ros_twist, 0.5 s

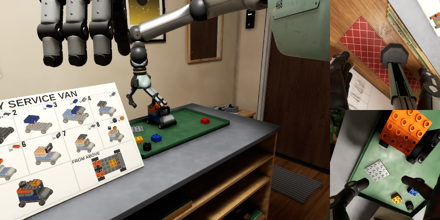R 555 -503 113, -1 0 -100, -98 17 1, 59, tips 0 -39 137, 23 103 129, 0 38 139, -23 102 129. L 438 206 393, 0 0 -100, 0 -100 0, 126, tips 0 76 145, 23 -74 147, 0 -74 147, -23 -74 147. Base. Camera 339 474 397, 11 -95 -29, -99 -10 -4

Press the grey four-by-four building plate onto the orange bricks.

right_twist: {linear: {x: 0.055, y: 0.045, z: -0.121}, angular: {x: 0.02, y: 0.00, z: -1.75}}
right_gripper: {position: 0.060}
right_thumb: {thumb_x: 0.000, thumb_y: -0.003, thumb_z: 0.001}
right_index: {index_x: 0.000, index_y: 0.000, index_z: 0.000}
right_middle: {middle_x: 0.000, middle_y: 0.000, middle_z: 0.000}
right_ring: {ring_x: 0.000, ring_y: 0.000, ring_z: 0.000}
left_twist: {linear: {x: 0.000, y: 0.000, z: 0.000}, angular: {x: 0.00, y: 0.00, z: 0.00}}
left_gripper: {position: 0.126}
left_thumb: {thumb_x: 0.000, thumb_y: 0.000, thumb_z: 0.000}
left_index: {index_x: 0.000, index_y: 0.000, index_z: 0.000}
left_middle: {middle_x: 0.000, middle_y: 0.000, middle_z: 0.000}
left_ring: {ring_x: 0.000, ring_y: 0.000, ring_z: 0.000}
cmd_vel: {linear: {x: 0.000, y: 0.000}, angular: {z: 0.000}}
